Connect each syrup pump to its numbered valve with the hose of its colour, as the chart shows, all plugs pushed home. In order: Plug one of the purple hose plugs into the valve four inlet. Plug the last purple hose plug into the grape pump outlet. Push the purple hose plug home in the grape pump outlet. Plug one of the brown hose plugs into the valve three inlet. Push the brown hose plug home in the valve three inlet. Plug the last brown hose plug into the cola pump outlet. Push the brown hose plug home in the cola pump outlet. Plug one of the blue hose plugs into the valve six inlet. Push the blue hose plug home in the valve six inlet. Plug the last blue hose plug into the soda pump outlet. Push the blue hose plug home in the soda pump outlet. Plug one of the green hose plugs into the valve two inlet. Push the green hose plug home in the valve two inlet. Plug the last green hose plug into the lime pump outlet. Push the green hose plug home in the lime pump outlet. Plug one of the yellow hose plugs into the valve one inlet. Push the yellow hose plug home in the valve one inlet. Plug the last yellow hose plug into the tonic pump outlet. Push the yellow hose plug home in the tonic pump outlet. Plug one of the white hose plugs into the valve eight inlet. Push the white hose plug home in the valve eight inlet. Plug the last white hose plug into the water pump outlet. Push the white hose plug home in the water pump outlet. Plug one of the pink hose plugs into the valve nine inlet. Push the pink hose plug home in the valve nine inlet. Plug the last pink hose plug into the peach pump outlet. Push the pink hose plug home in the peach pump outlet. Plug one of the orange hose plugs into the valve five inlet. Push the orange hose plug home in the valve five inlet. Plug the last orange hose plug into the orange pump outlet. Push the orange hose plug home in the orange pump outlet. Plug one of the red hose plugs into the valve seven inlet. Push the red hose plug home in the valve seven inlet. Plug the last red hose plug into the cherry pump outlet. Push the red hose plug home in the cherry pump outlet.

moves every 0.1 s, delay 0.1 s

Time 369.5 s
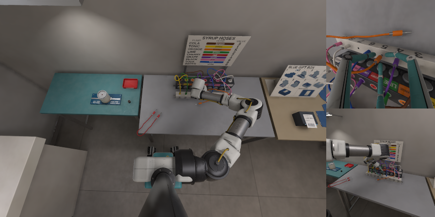C568 R588774397541589522416527547034t500476699i519511699m479512700e611669318 E500568

hold
hold
hold
R503495502497500508500
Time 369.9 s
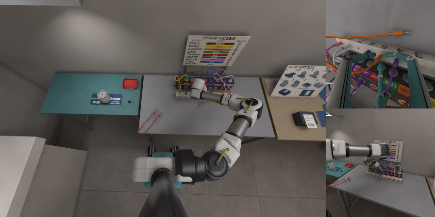C568 R588774397541589522416527547033t500477699i519511699m480511700e611669318 E500568

R507492505493500516500
R512489507490501522500
R511488507490501523500
R507490505493501517500
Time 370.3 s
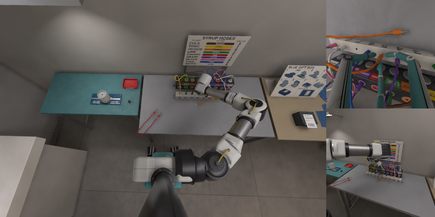C568 R590772399525596514412516545033t500477699i519511699m480511700e614667315 E500568

hold
hold
hold
hold
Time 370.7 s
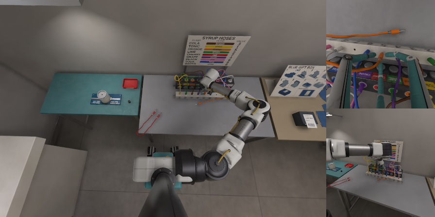C568 R590771399514599510411508545033t500477699i519511699m480511700e615665314 E500568

hold
R498502498t500505500i496497500m505497500
R498504498
R498504498t500505500i496497500m505497500
Rt500505500i496498500m505497500
Rt500505500i496498500m505497500
